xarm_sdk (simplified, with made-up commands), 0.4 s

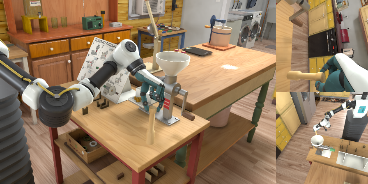R 356 -638 196, -41 -29 -87, 57 -82 0, 11, tips 15 29 124, 15 67 125, 6 45 63, -10 42 56, -22 42 51. Base. Camera -293 -1032 620, 73 52 -43, 60 -80 4
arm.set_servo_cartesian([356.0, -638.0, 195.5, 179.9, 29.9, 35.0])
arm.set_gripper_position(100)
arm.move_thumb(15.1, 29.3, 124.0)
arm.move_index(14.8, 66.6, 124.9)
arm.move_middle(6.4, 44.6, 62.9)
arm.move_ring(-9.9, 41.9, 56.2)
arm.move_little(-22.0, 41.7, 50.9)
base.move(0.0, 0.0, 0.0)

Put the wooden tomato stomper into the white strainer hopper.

arm.set_servo_cartesian([378.7, -635.6, 246.6, 178.9, 29.8, 40.1])
arm.set_gripper_position(0)
arm.move_thumb(16.1, 45.5, 119.2)
arm.move_index(17.4, 51.4, 120.4)
arm.move_middle(6.4, 44.5, 63.1)
arm.move_ring(-10.7, 43.3, 55.6)
arm.move_little(-21.7, 41.7, 50.7)
base.move(0.0, 0.1, 0.0)
